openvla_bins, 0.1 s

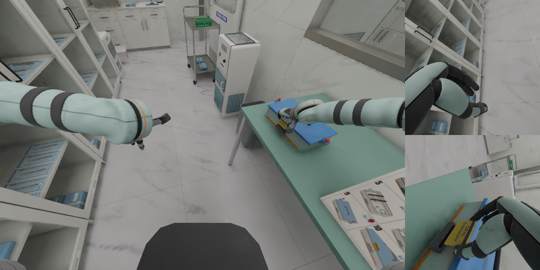R 405 -67 671, 41 44 80, -36 -73 58, 31, tips 13 10 105, 13 69 106, 6 37 57. L -205 28 429, 0 63 78, 76 50 -40, 24, tips 12 -21 105, 18 -57 105, 4 -57 105. Base. Head 0 44. Camera 580, 0 -62 -78

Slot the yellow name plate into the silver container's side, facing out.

129 128 128 130 129 127 50 128 128 128 128 128 128 128 128 128 128 128 128 128 128 128 73 128 128 128 128 128 128 128 128 128 128 128 128 128 128
